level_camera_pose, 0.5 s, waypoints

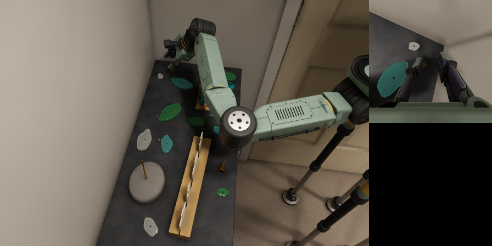R -53 773 898, -46 82 35, -9 -43 90, 36. Camera 840, 0 80 60, 100 0 0
R487693475454582535491457590036

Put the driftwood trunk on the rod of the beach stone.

R494692468448579533444439557036
